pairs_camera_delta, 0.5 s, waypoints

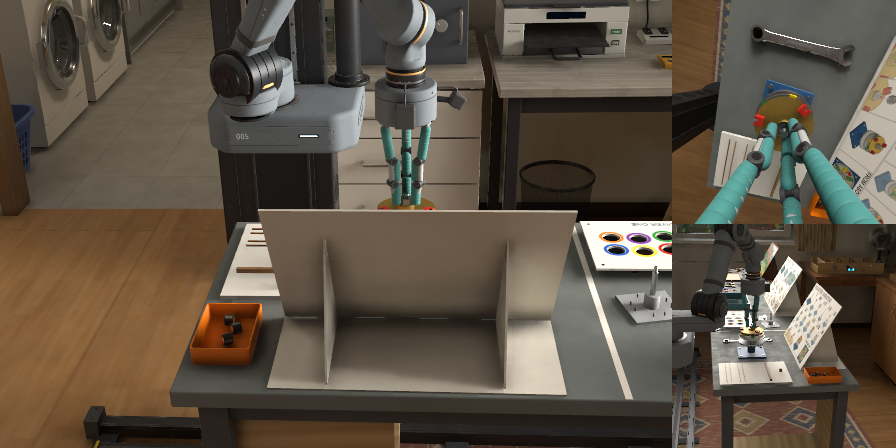R 119 -50 1566, 4 89 45, 82 23 -53, 22. Base. Camera 1593, -4 -89 -45

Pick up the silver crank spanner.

position x=+0 y=-6 z=-3 rotation rx=+0.0 ry=-0.1 rz=+0.0 grip=+6 | base forward=+0 left=+1 turn_left=+0.0
